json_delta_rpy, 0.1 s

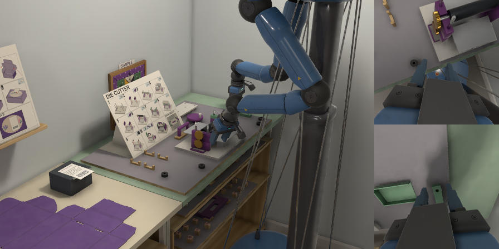R 411 -391 48, -1 0 -100, 5 -100 0, 46. L 231 158 126, 43 -25 -87, -50 -87 0, 46. Base. Camera -625 1845 1001, 47 -79 -39, -86 -52 1

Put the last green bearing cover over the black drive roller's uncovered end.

{"right": {"position": {"x": 0.1, "y": -0.1, "z": -5.3}, "grip": 0.06}}
